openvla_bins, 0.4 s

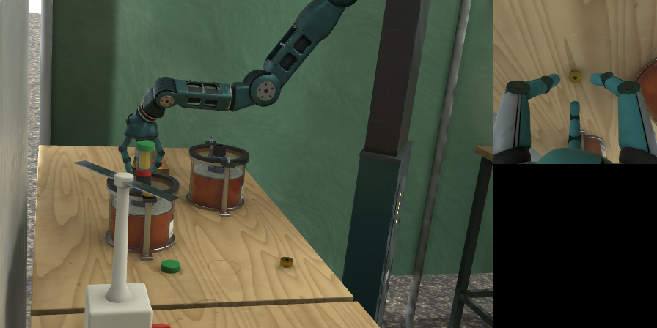R -298 15 1955, -10 95 28, 87 22 -44, 57, tips 0 -36 152, 32 18 153, -32 18 153. Base. Camera 660, 9 -95 -28

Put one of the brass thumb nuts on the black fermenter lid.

126 157 135 128 128 128 75 128 133 128 122 125 128 133 125 128 128 128 128
